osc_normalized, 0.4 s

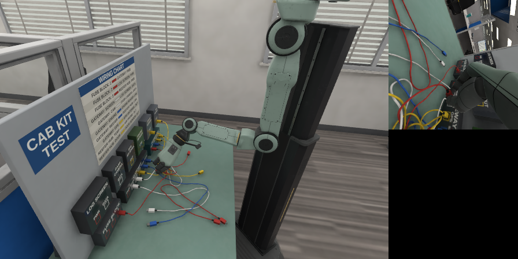R 451 -248 110, 37 -43 -82, 75 66 -1, 1, tips 21 43 148, 21 70 151, 8 54 75, -13 52 67. Base. Camera 738 468 816, -47 -70 -53, -84 54 4

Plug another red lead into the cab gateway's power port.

[0.430, 0.169, -0.142, -0.012, -0.009, 0.205, 1.00, 0.000, 0.000, 0.000, 0.000, 0.000, 0.000, 0.000, 0.000, 0.000, 0.000, 0.000, 0.000, 0.000, 0.000, 0.000]
